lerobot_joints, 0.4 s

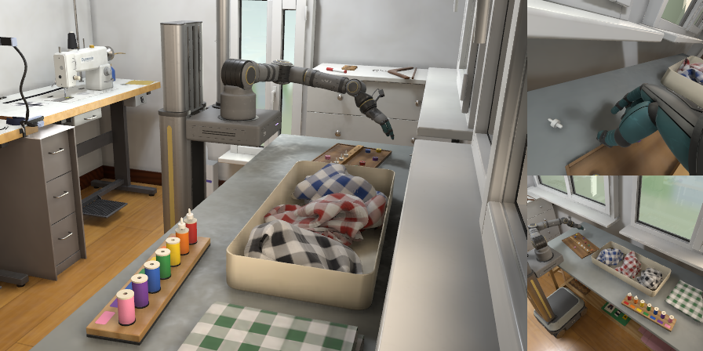R joints -77 93 -84 93 76 39 67, 601 137 89, 47 20 -86, 43 -90 2, 21, tips 13 16 105, 13 63 106, 5 36 62. Torso joints 554. Base. Camera 721 -1848 580, -27 91 -32, 96 30 2
{"j1.pos": -76.6, "j2.pos": 93.2, "j3.pos": -83.8, "j4.pos": 92.9, "j5.pos": 76.4, "j6.pos": 38.9, "j7.pos": 67.2, "grip.pos": 26, "thumb_x.pos": 13.0, "thumb_y.pos": 16.2, "thumb_z.pos": 104.8, "index_x.pos": 13.0, "index_y.pos": 63.4, "index_z.pos": 105.7, "middle_x.pos": 5.3, "middle_y.pos": 36.4, "middle_z.pos": 62.4, "t1.pos": 554.2, "forward.pos": 0.0, "left.pos": 0.0, "turn_left.pos": 0.0}

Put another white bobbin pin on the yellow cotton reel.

{"j1.pos": -65.3, "j2.pos": 106.4, "j3.pos": -87.0, "j4.pos": 68.0, "j5.pos": 72.6, "j6.pos": 33.6, "j7.pos": 96.3, "grip.pos": 18, "thumb_x.pos": 13.0, "thumb_y.pos": 21.9, "thumb_z.pos": 103.3, "index_x.pos": 13.1, "index_y.pos": 54.8, "index_z.pos": 104.2, "middle_x.pos": 5.3, "middle_y.pos": 36.4, "middle_z.pos": 61.4, "t1.pos": 553.9, "forward.pos": 0.0, "left.pos": 0.0, "turn_left.pos": 0.0}
